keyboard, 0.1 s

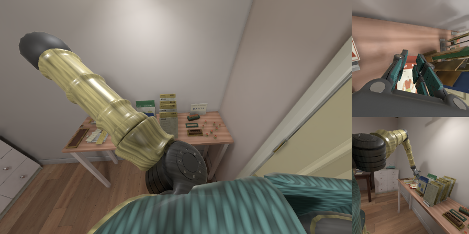R -443 623 718, 63 73 27, 77 -51 -39, 23. Head -85 41. Camera 715, 0 66 75, 100 0 0

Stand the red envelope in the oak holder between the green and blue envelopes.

> a1 f11 w5 k3 q2 j2
